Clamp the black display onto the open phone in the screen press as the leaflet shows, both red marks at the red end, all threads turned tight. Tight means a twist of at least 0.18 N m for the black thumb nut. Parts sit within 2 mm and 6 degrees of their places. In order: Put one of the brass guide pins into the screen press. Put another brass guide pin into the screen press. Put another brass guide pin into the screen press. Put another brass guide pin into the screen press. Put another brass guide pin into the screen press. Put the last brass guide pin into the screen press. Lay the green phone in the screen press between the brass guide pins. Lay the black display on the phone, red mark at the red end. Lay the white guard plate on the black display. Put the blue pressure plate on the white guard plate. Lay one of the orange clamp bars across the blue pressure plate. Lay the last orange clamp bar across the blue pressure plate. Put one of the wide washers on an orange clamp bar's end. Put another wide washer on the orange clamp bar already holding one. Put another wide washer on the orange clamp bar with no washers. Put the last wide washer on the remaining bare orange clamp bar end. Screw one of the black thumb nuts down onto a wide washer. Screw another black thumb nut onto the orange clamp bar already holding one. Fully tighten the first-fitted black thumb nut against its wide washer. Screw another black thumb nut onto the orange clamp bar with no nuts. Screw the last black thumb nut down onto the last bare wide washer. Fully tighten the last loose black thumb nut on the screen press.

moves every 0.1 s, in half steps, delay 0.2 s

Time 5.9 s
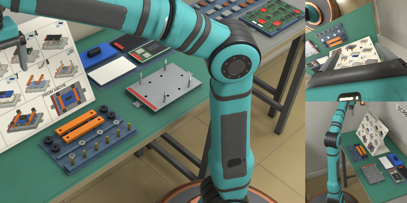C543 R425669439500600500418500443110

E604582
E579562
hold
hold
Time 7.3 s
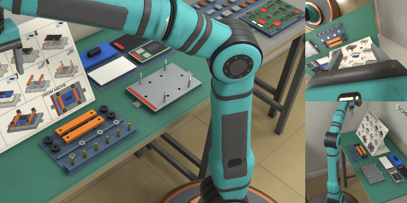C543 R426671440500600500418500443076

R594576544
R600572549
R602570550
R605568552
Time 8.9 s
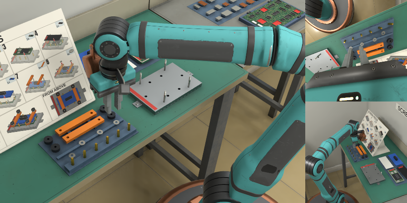C543 R488721471500600500418500443020

R528564512
R514538505
hold
R501504498
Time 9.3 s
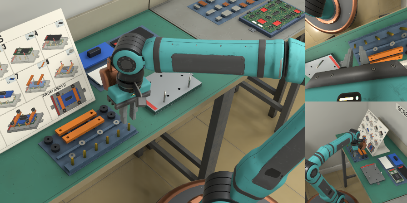C543 R497735476500600500418500443020

hold
hold
hold
hold
hold
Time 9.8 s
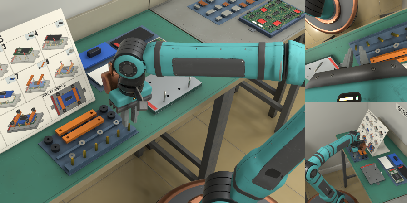C543 R498738476500600500418500443020

R501496498
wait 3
R502518494
R503538492
R503544492
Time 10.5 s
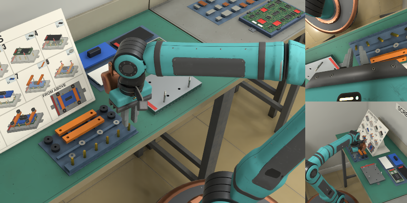C543 R498738476500600500418500443020

R501538496
hold
R501510498
hold
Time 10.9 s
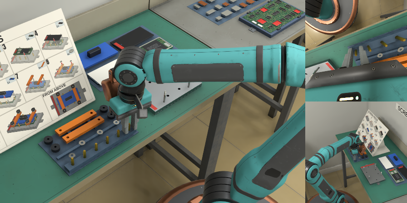C543 R498744475500600500418500443020

R501500498500500500480
hold
hold
hold
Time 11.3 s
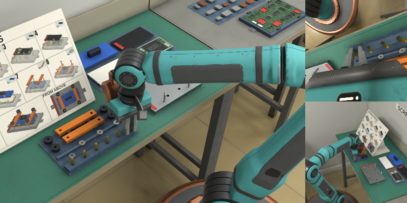C543 R498745475500600500418500443008

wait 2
R498478499
R500460503
R513446519
R529446542
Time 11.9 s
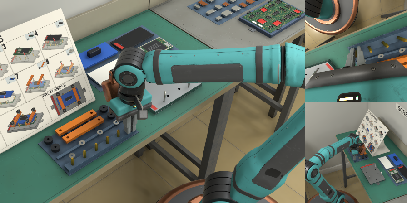C543 R498744475501600500418501443007

R548456571
R560468592
R568480602
R570486606
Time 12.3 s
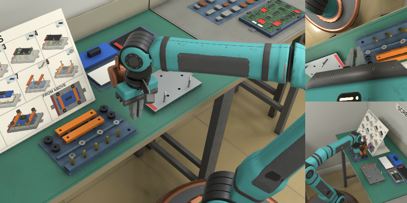C543 R503736483500600499418499442007

R570490606
R569494607
R569496607
R570500608
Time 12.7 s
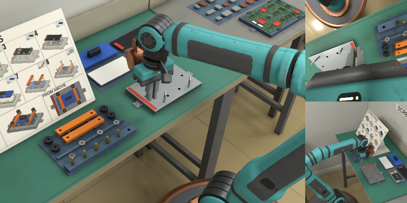C543 R515733501499600499418499443007

R574502611
R574504613
R574508613
R573514612
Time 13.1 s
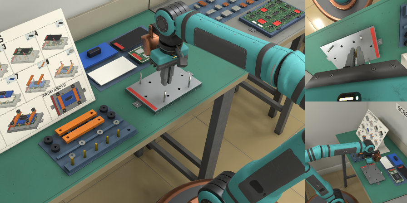C543 R526733519499600499418499443007

R566520598
R550524575
R533522547
R517514524
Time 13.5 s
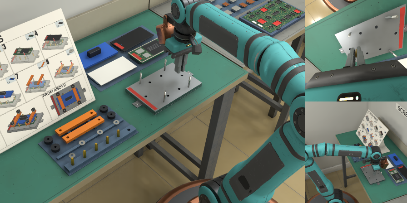C543 R538736537499600500418499443007

hold
hold
hold
R502510497
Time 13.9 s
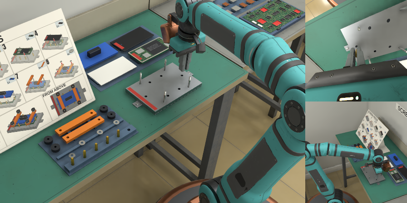C543 R541739542500600500418500442007

R503520492
R503528492
R502528494
R502524497
R501520498
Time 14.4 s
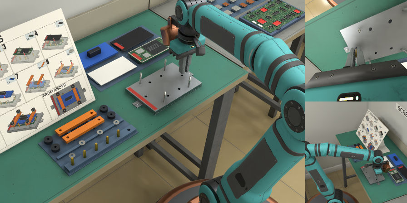C543 R541741541500600500418500443007

hold
hold
R501500498
hold
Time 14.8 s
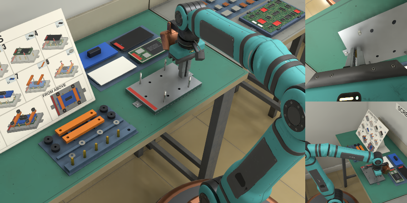C543 R541745541500600500418500443007

hold
R501500498500500500513
hold
hold
hold
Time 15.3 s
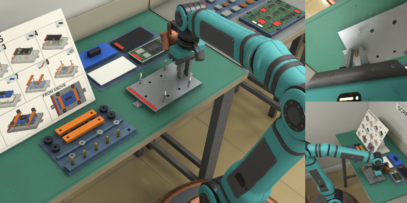C543 R541745541500600500418500443020

hold
hold
hold
hold
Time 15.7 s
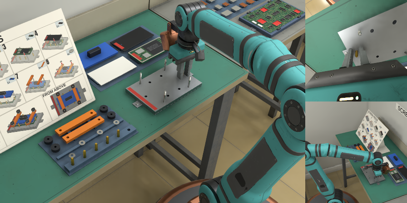C543 R541745541500600500418500443020

hold
R501480498
R498460496
R488446479
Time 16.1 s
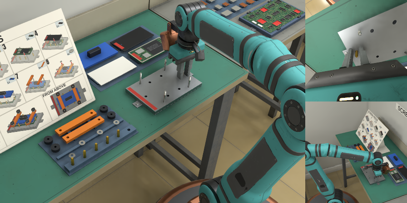C543 R541745541500600500418500443020

R473444459
R454454431
R440466409
R429478396
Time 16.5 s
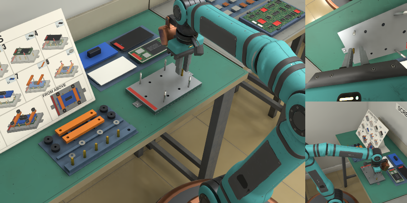C543 R538737537500600500418501443020

R425482391499500502500
R425488391
R425490391
R427494392
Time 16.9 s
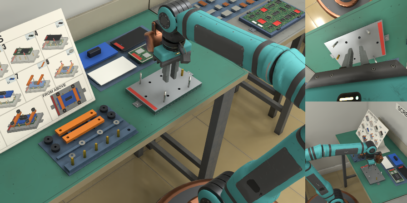C543 R526733520501600501418501443020

R427496392
R427498392
R427498392
R425500391
